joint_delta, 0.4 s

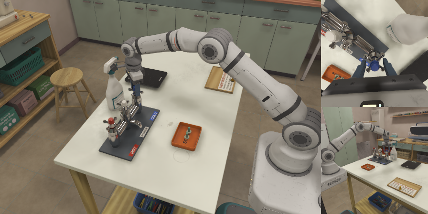R joints 11 53 59 0 67 124, 750 -131 153, 1 0 -100, 71 -71 1, 50. Torso joints 580. Base. Camera 279 728 900, 28 -70 -66, -93 -36 -1

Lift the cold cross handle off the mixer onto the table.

R500500500500500500467 B500500500
